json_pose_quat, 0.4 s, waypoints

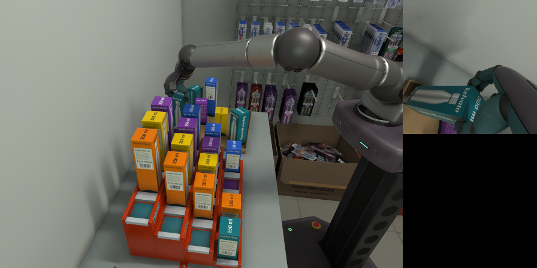R 632 -357 209, -33 -25 -91, 75 -65 -9, 47, tips 16 14 124, 24 76 125, 7 76 125, -10 41 59, -21 40 54. Base. Camera 731 596 721, -16 -80 -59, -98 18 1
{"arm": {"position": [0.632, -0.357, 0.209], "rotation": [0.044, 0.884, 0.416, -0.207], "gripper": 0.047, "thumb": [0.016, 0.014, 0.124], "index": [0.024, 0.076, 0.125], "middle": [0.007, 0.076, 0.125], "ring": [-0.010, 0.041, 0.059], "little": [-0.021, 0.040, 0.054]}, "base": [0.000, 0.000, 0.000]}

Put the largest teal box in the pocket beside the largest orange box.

{"arm": {"position": [0.634, -0.355, 0.216], "rotation": [0.046, 0.880, 0.424, -0.208], "gripper": 0.032, "thumb": [0.016, 0.033, 0.121], "index": [0.023, 0.067, 0.123], "middle": [0.006, 0.065, 0.122], "ring": [-0.011, 0.042, 0.056], "little": [-0.021, 0.041, 0.051]}}
